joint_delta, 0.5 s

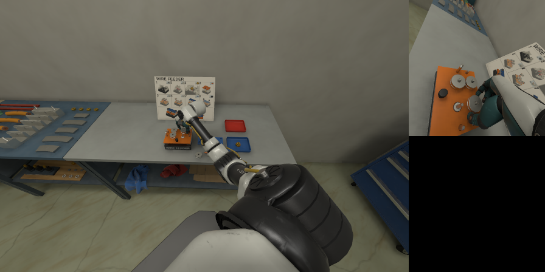R joints 28 22 82 30 -75 -13, 575 -366 87, 0 0 -100, 98 18 0, 26, tips 14 18 124, 15 75 125, 7 43 74, -10 40 66, -21 39 60. Torso joints 432. Base. Head -43 47. Camera 52 -59 675, 50 -46 -73, -68 -74 0

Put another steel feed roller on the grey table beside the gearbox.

R500500499499502499493t500505500i500496500m500500500r500500500l500500500 B500500500
